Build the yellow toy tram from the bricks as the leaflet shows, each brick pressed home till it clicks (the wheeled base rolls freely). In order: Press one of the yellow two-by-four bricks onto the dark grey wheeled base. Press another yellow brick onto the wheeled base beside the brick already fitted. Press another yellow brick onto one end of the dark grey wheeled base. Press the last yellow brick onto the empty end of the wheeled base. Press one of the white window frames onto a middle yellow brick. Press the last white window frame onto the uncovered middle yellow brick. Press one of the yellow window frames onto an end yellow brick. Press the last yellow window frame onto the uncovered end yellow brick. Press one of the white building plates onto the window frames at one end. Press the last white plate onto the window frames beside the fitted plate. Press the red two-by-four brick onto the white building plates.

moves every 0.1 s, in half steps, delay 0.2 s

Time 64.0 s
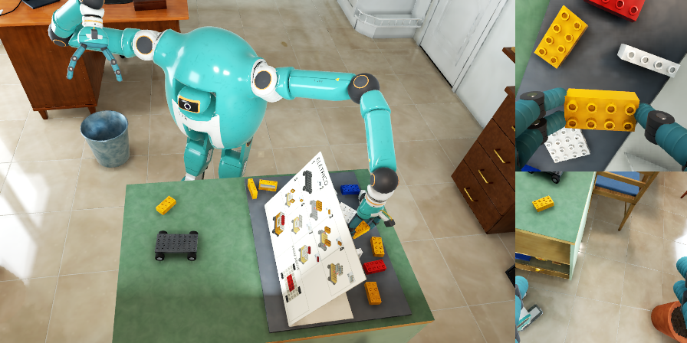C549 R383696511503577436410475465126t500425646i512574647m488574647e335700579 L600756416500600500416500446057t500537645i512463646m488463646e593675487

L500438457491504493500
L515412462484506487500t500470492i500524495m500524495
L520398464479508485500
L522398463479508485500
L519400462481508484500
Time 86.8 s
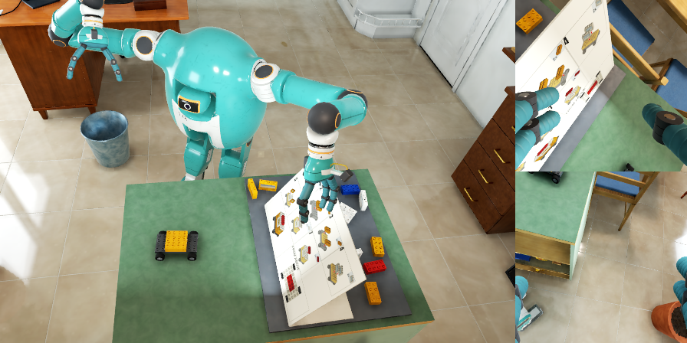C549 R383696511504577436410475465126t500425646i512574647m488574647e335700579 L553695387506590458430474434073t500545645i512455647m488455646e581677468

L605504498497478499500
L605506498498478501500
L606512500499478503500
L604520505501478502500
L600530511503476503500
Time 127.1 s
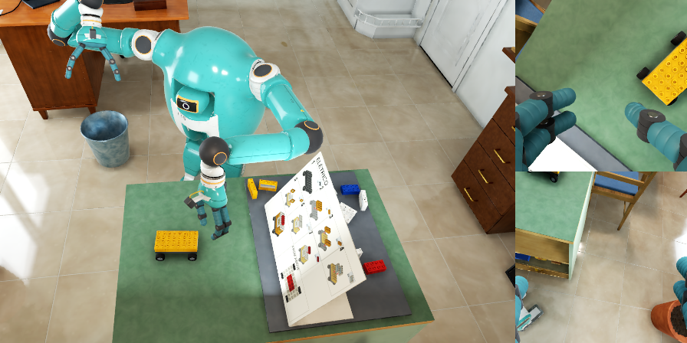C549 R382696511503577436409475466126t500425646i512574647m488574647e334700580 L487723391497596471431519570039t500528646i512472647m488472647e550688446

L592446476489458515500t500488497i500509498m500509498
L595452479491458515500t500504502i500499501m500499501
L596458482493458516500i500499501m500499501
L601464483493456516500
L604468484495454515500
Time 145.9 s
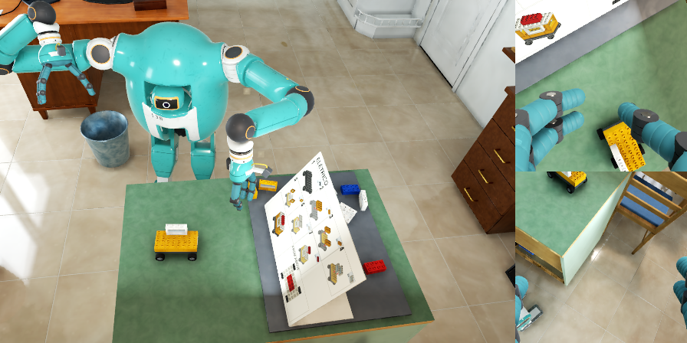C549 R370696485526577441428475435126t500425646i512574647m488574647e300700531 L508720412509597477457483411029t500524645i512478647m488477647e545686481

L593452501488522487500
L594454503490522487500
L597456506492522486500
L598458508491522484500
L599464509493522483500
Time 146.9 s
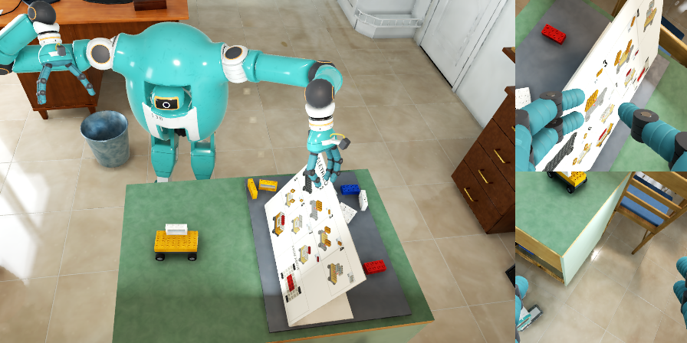C549 R370696484526577441428475435126t500425646i512574647m488574647e300700531 L562699416519589459420490440029t500524645i512478647m488477647e565678506

L588538542515524490500
L581550545519524492500
L575558545520522496500
L566564546522522500500
L563568548520524502500
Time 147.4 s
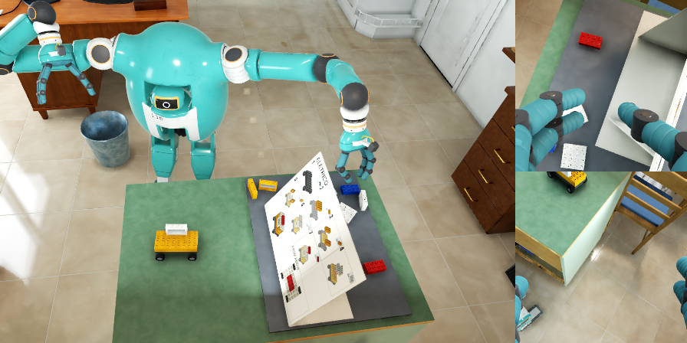C549 R370696485526577441428475435126t500425646i512574647m488574647e300700531 L586708427520592468409505458029t500524645i512478647m488477647e570678516

L561572549521524504500
L556574548522522506500
L556576546520522507500
L556576546520524507500
L554576549518524508500
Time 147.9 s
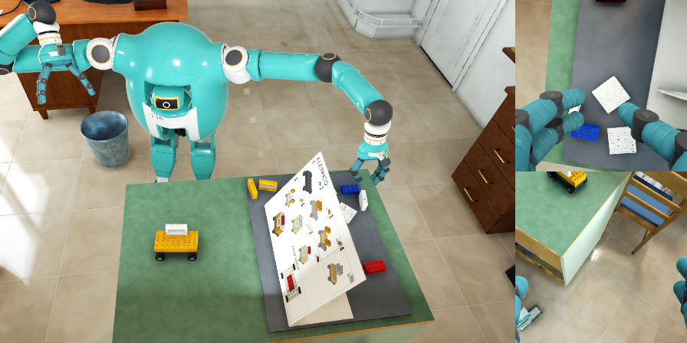C549 R370696485526577441428475435126t500425646i512574647m488574647e300700531 L603727441510598484402507480029t500524645i512478647m488477647e572681521

L549578547518524508500
L536580541516518507500
L520580533511514506500
L505566524505508502500
L494548513
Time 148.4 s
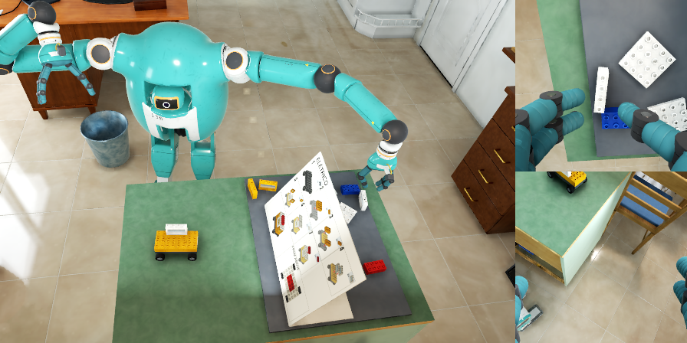C549 R370696484526577441428475435126t500425646i512574647m488574647e300700531 L615749454501600498400501501029t500524645i512478647m488477647e572689517

L494524507500500500500
L496508502
hold
hold
L501514497500502500500
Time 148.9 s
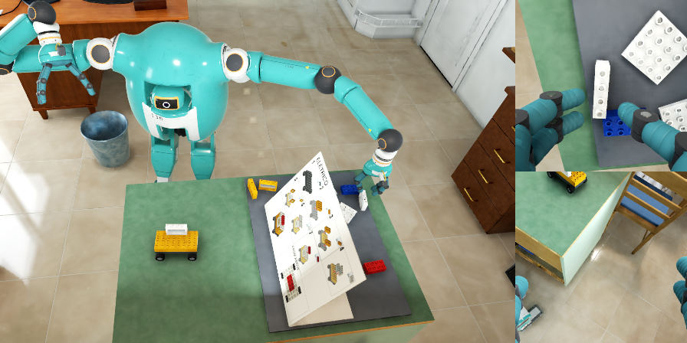C549 R370696485526577441428475435126t500425646i512574647m488574647e300700531 L614758457500600500400500503029t500524645i512478647m488477647e574691519

L500526496
L500536496
L501536497e498510490
L500530500
L500516500
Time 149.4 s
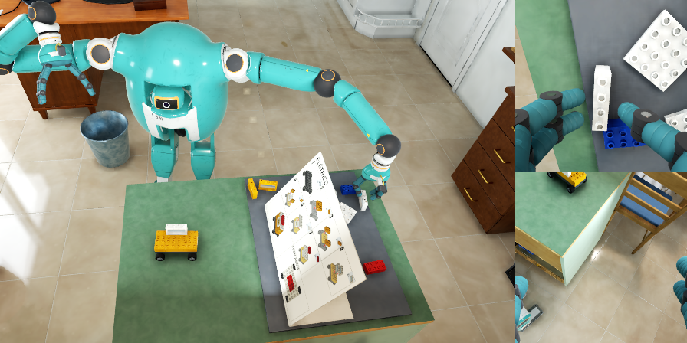C549 R370696484526577441428475435126t500425646i512574647m488574647e300700531 L614764456500600500400500504029t500524645i512478647m488477647e573694518

L500510500
hold
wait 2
Lt500496500i500505500m500506500
hold
Lt500496500i500505500m500506500
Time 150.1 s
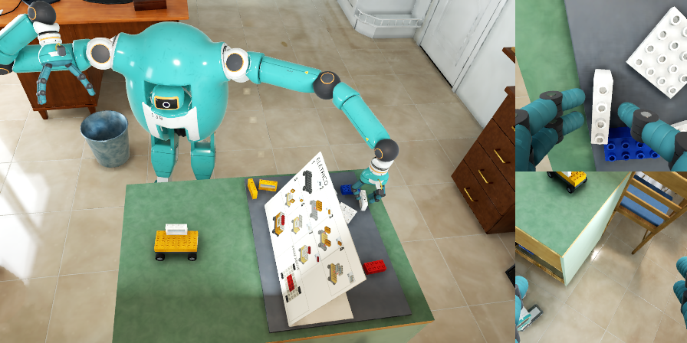C549 R370696485526577441428475435126t500425646i512574647m488574647e300700531 L614767456500600500400500504029t500524645i512478647m488477647e573695517

Lt500496500i500505500m500506500
Lt500496500i500505500m500506500
Lt500496500i500505500m500506500
Lt500496501i500505500
Lt500495498i500504498m500505498
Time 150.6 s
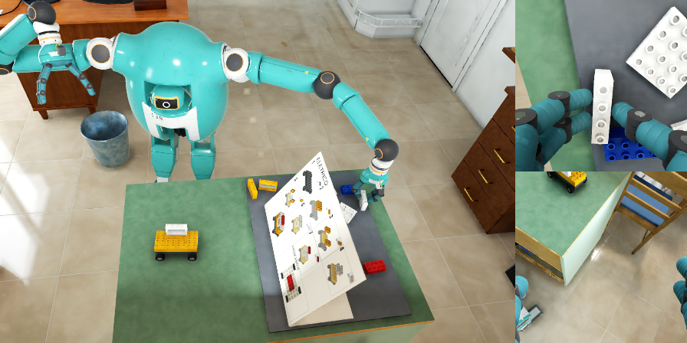C549 R370696485526577441428475435126t500425646i512574647m488574647e300700531 L614767456500600500400500504015t500518645i512485647m488486647e573695517

Lt500485493i500511495m500512494
Lt500475486i500519490m500520490
L500492500t500474485i500520490m500521489
L500476500t500474486i500521491m500522490
L500456500i500521490
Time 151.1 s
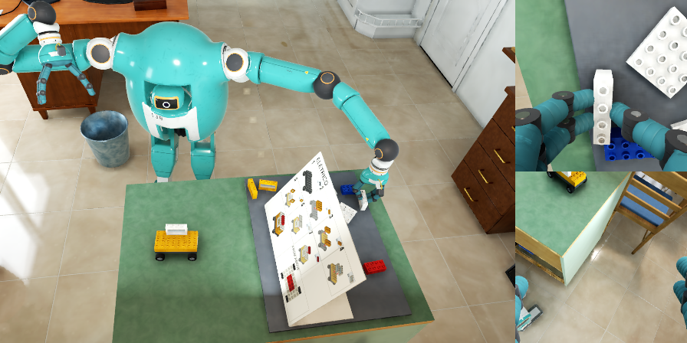C549 R370696484526577441428475435126t500425646i512574647m488574647e300700531 L614767456500600500400500504010t500515645i512488646m488488646e573695517

L500442500m500522489
L500442500
L501454502
L500472500
L500488500
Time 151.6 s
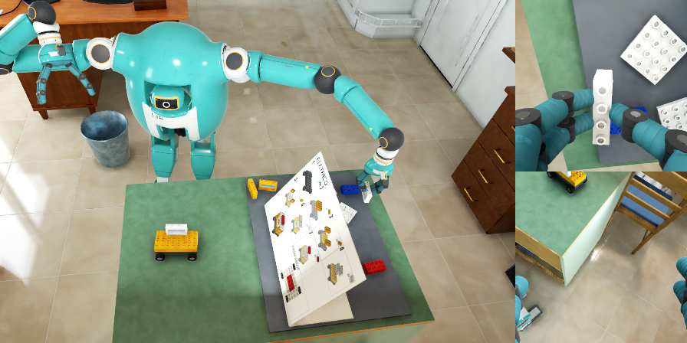C549 R370696485526577441428475435126t500425646i512574647m488574647e300700531 L615754456500600500400500504009t500514644i512488646m488488647e573691518

hold
hold
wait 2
L489478489497506497500
L479454476493512494500
L468432463488518492500
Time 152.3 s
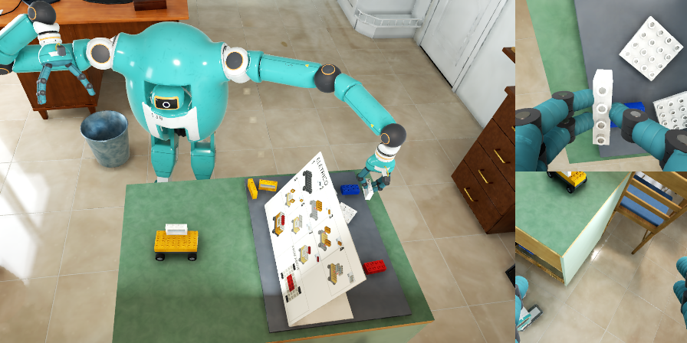C549 R370696484526577441428475435126t500425646i512574647m488574647e300700531 L614751456500600500400500505009t500514644i512488646m488488647e573689518

L459422452485524489500
L457416446484526487500
L457416446486526486500
L457418446486524486500
L454418445486524486500
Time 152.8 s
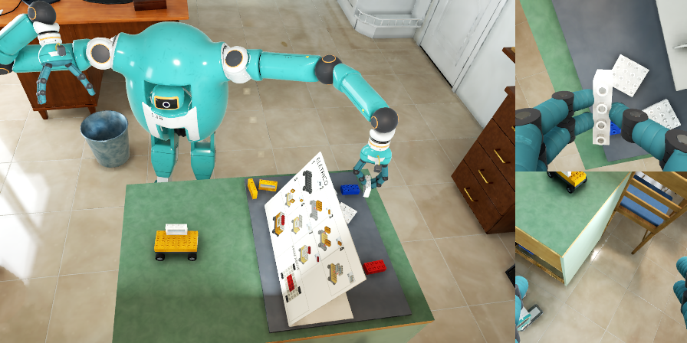C549 R370696485526577441428475435126t500425646i512574647m488574647e300700531 L605731444509599486404512524009t500514644i512488646m488488647e573683521

L452420446488524486500
L451422449487524484500
L445424449487524484500
L439424451488522486500
L432432454488520487500
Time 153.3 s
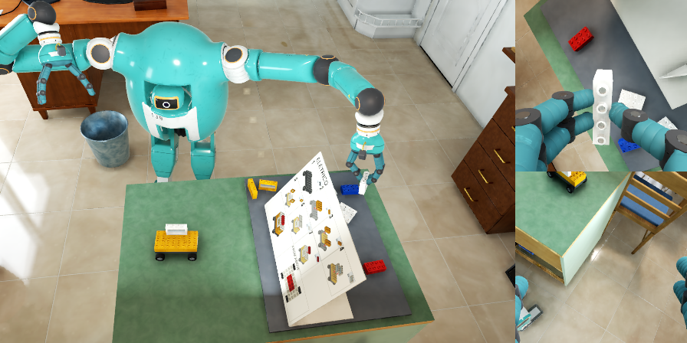C549 R370696484526577441428475435126t500425646i512574647m488574647e300700531 L592709428518594471414530542009t500514644i512488646m488488647e570679516

L424438457489518489500
L413452466491516495500
L405466474493514499500
L399484480496514502500
L395500486502514504500e484494476
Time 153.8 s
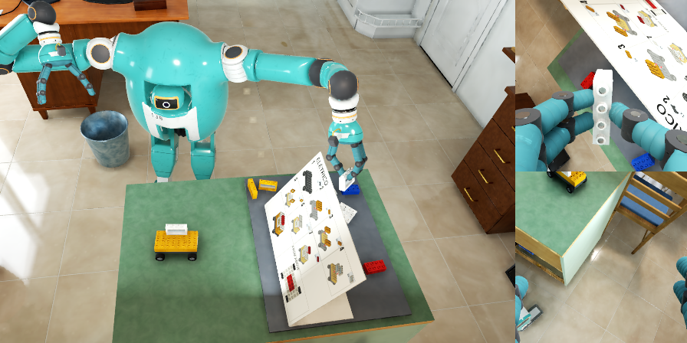C549 R370696484526577441428475435126t500425646i512574647m488574647e300700531 L571692417520589459426541553009t500514644i512488646m488488647e565677507

L393514487505514502500
L393522487509516501500
L395530486513520499500
L399536485514522498500
L401540484516522498500
